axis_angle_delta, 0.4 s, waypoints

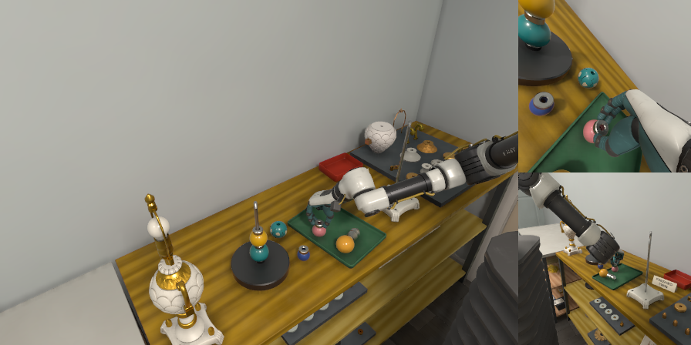R 355 -521 60, 0 0 -100, 76 -65 0, 23, tips 15 27 124, 24 64 126, 6 65 125, -10 42 56, -22 42 51. Base. Camera 578 289 855, -4 -82 -58, -99 9 -6

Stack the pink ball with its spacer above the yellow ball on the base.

position: 0.0 0.0 -0.3; rotation: -0.83 -0.39 0.40 0.1; gripper: 0.8; thumb: 0.1 1.3 -0.3; index: -0.1 -0.6 -0.2; middle: 0.0 -0.5 -0.2; ring: 0.0 0.0 0.0; little: 0.1 0.0 0.0
base: 0.0 0.0 0.0
